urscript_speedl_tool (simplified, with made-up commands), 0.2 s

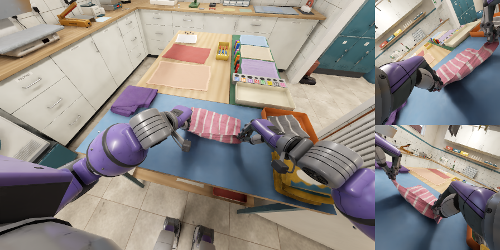R 197 390 235, -28 92 26, -10 -30 95, 0, tips 15 44 124, 23 50 126, 4 50 126, -13 47 122. L -6 390 280, 9 98 19, -40 21 -89, 0, tips 12 -44 125, 22 -48 125, 1 -51 127, -13 -47 122. Base. Camera 501, 0 80 60, 100 0 0

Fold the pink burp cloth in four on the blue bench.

right: speedl(in_tool([-0.015, 0.041, 0.000, 0.21, -0.02, 0.23]), a=5)
right: rq_move(255)
right: set_thumb([0.000, 0.000, 0.000])
right: set_index([0.000, 0.000, 0.000])
right: set_middle([0.000, 0.000, 0.000])
right: set_ring([0.000, 0.000, 0.000])
left: speedl(in_tool([-0.009, -0.052, 0.003, -0.23, -0.01, -0.09]), a=5)
left: rq_move(254)
left: set_thumb([0.000, 0.000, 0.000])
left: set_index([0.000, 0.000, 0.000])
left: set_middle([0.000, 0.000, 0.000])
left: set_ring([0.000, 0.000, 0.000])
set_base([0.000, 0.000, 0.00])
